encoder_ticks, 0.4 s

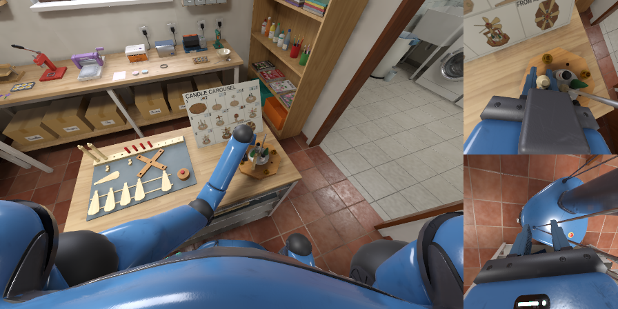R joints 1 -46 132 0 -106 -40, 83 -216 697, -34 1 -94, -58 79 22, 40. L joints -31 26 96 -10 -89 17, 618 -58 894, 56 -13 -82, -20 -98 1, 19. Torso joints 582. Base. Camera 103 2 1498, 58 2 -82, 3 -100 0
2064,1525,3546,2047,847,1598,40,1698,2345,3146,1930,1038,2237,19,582,0,0,2048

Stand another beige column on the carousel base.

2065,1525,3546,2047,847,1597,40,1700,2332,3136,1932,1067,2241,0,582,0,0,2048
